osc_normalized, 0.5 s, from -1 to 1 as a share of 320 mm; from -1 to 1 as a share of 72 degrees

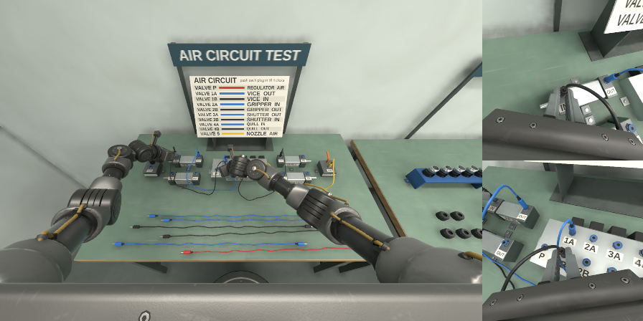R 637 75 77, 55 34 -76, 52 -85 0, 12. L 722 351 81, 58 -30 -76, -46 -89 -1, 12. Base. Head 0 52. Camera 124 0 777, 62 0 -78, 0 -100 0

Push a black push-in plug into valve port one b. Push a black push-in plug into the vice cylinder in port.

[0.000, 0.001, -0.024, 0.000, 0.000, 0.000, 1.00, 0.001, -0.002, -0.022, 0.000, 0.000, 0.000, 1.00, 0.000, 0.000, 0.000, 0.000, 0.000]
